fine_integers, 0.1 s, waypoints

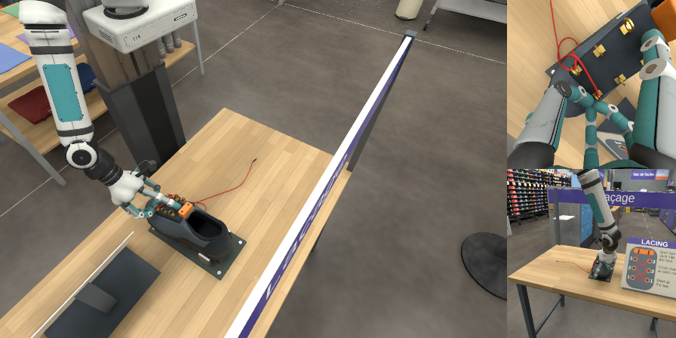R 535 -358 106, 48 21 -86, 15 -98 -15, 3, tips 0 -9 133, 101 -33 138, 6 7 134, -7 8 135, -101 -33 139. Base. Camera 1028 -482 849, -39 46 -80, 76 65 0
53496,-35812,10631,-28541,-1597,-7485,262,0,-853,13323,10143,-3268,13818,598,696,13438,-660,781,13466,-10057,-3264,13890,0,0,0

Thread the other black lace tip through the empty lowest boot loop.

52142,-35671,13480,-28504,-353,-7057,0,0,-173,12870,9350,-3037,14276,51,141,12881,-78,138,12891,-9165,-3002,14402,-9,10,6
